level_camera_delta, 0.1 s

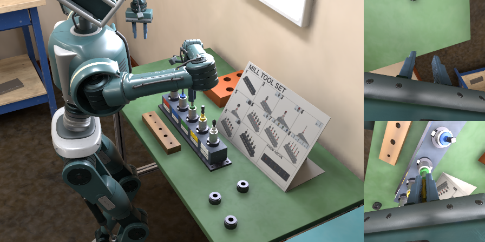R 38 1020 1460, 0 100 0, 35 0 94, 9. L -185 987 1893, -1 100 0, -100 -1 9, 34. Base. Camera 2014, 0 61 79, 100 0 0

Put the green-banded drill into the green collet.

R500514500500500500491 L500500500500500500500
